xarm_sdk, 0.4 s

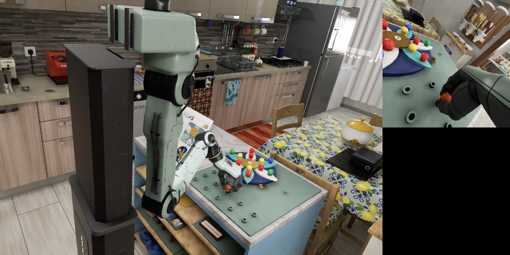R 473 62 51, 4 -3 -100, 68 -73 5, 12, tips 20 39 148, 31 70 150, 8 70 150, -14 49 72. Base. Camera -307 -632 812, 55 72 -43, 82 -56 11
arm.set_servo_cartesian([473.1, 62.1, 51.5, 177.2, -0.1, 43.0])
arm.set_gripper_position(90)
arm.move_thumb(20.0, 38.7, 148.0)
arm.move_index(31.2, 70.0, 149.7)
arm.move_middle(8.4, 70.0, 149.7)
arm.move_ring(-13.6, 49.1, 71.9)
base.move(0.0, 0.0, 0.0)

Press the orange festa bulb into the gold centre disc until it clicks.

arm.set_servo_cartesian([492.6, 70.2, 96.8, 177.3, 0.3, 46.4])
arm.set_gripper_position(3)
arm.move_thumb(21.7, 54.4, 142.8)
arm.move_index(28.8, 61.7, 146.8)
arm.move_middle(7.7, 62.5, 146.1)
arm.move_ring(-13.6, 50.6, 67.9)
